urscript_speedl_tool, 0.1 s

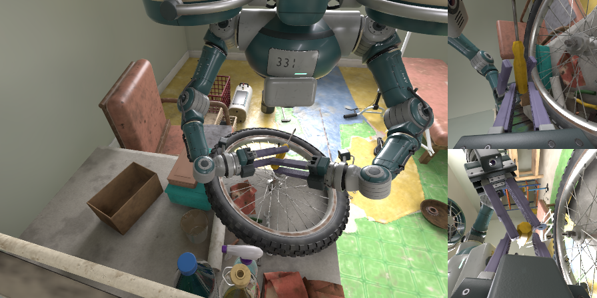R 148 483 457, 95 9 30, -14 97 17, 40. L 130 485 416, -78 34 52, 33 94 -12, 22. Camera 718, -2 70 71, 100 4 0

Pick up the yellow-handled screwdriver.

speedl(in_tool([-0.002, -0.001, 0.006, 0.00, 0.00, 0.00]), a=5) # right
rq_move(128) # right
speedl(in_tool([0.000, 0.000, 0.000, 0.00, 0.00, 0.00]), a=5) # left
rq_move(255) # left
